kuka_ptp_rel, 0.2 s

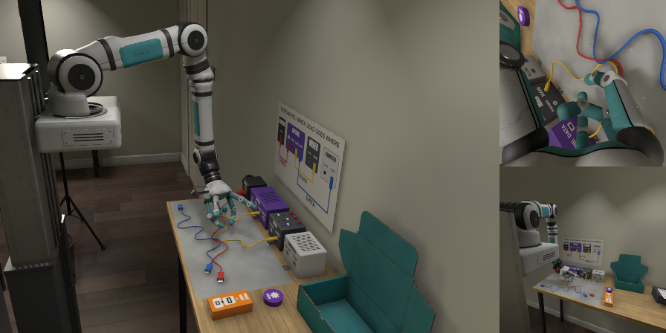R joints -20 69 107 99 -41 -148, 490 -17 59, 17 -63 -76, 42 74 -52, 93, tips 0 -124 124, 17 -6 147, -12 -17 93, -11 15 146, -112 -36 130. Torso joints 947. Base. Camera 178 -1149 745, 30 88 -37, 95 -30 5

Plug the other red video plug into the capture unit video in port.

PTP_REL {A1 3.79, A2 0.29, A3 -0.94, A4 5.10, A5 -0.21, A6 -1.62}
GRIP(92.5)
